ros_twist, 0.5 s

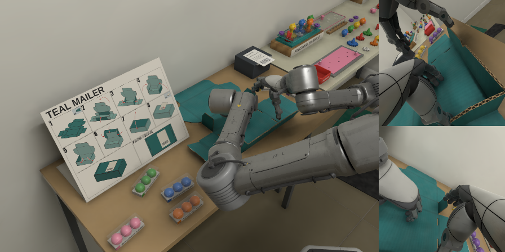R 560 -39 107, 13 -5 -99, 94 -31 13, 104, tips 8 -21 127, 25 122 129, 7 122 130, -11 123 126. L 596 62 18, 12 0 -99, -13 99 -1, 75, tips 11 -6 134, 25 -100 135, 6 -95 135, -11 -96 131. Base. Camera -4 819 916, 55 -49 -68, -66 -75 0

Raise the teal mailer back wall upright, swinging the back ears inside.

right_twist: {linear: {x: 0.058, y: -0.066, z: -0.006}, angular: {x: -0.03, y: 0.22, z: 0.68}}
right_gripper: {position: 0.104}
right_thumb: {thumb_x: 0.001, thumb_y: 0.020, thumb_z: 0.007}
right_index: {index_x: 0.000, index_y: -0.012, index_z: 0.005}
right_middle: {middle_x: 0.000, middle_y: -0.009, middle_z: 0.003}
right_ring: {ring_x: 0.000, ring_y: -0.004, ring_z: 0.002}
left_twist: {linear: {x: 0.000, y: -0.001, z: 0.000}, angular: {x: 0.00, y: 0.00, z: 0.00}}
left_gripper: {position: 0.060}
left_thumb: {thumb_x: 0.000, thumb_y: -0.002, thumb_z: -0.001}
left_index: {index_x: 0.000, index_y: 0.000, index_z: 0.000}
left_middle: {middle_x: 0.000, middle_y: 0.000, middle_z: 0.000}
left_ring: {ring_x: 0.000, ring_y: 0.000, ring_z: 0.000}
cmd_vel: {linear: {x: 0.000, y: 0.000}, angular: {z: 0.000}}
